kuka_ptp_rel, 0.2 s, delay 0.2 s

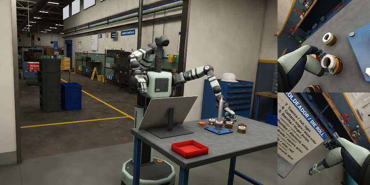R joints 161 -16 -66 129 -59 -17 -21, 385 -350 295, 0 0 -100, 100 0 0, 81, tips 13 -10 103, 18 89 104, 3 90 105, -11 90 102. L joints 124 34 16 94 29 13 -6, 575 373 51, 2 -3 -100, -87 -49 -1, 43, tips 12 -11 105, 20 -66 105, 5 -66 105, -8 -34 49. Torso joints 678. Base. Camera 1774 -1181 546, -85 50 -16, 49 87 5

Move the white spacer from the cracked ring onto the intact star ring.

R: PTP_REL {A1 -0.07, A2 -0.02, A3 0.08, A4 -0.08, A5 0.01, A6 0.03, A7 0.12}
L: PTP_REL {A1 0.46, A2 1.54, A3 -1.48, A4 -3.45, A5 0.64, A6 -2.52, A7 -0.03}
L: GRIP(28.2)
L: SET_thumb({thumb_x 0.4, thumb_y -4.7, thumb_z -1.0})
L: SET_index({index_x -0.4, index_y 2.6, index_z 0.1})
L: SET_middle({middle_x 0.0, middle_y 2.5, middle_z -0.6})
